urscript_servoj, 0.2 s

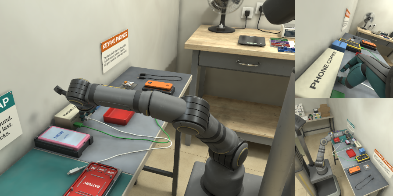R joints -63 40 -67 71 -6 78 118, 553 68 885, 46 -6 -88, -18 -98 -3, 5, tips 7 27 103, 13 51 105, 6 38 53. Torso joints 303. Base. Camera 68 742 1377, 31 -83 -46, -94 -35 0
servoj([-1.1081, 0.7003, -1.1655, 1.2308, -0.0985, 1.3588, 2.0591])
rq_move(240)
set_thumb([0.007, 0.027, 0.103])
set_index([0.013, 0.051, 0.105])
set_middle([0.006, 0.038, 0.053])
set_torso([0.303])
set_base([0.000, 0.000, 0.0000])

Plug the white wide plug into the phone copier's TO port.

servoj([-1.1278, 0.6887, -1.1752, 1.2517, -0.1078, 1.3510, 2.0633])
rq_move(235)
set_thumb([0.007, 0.026, 0.103])
set_index([0.013, 0.052, 0.105])
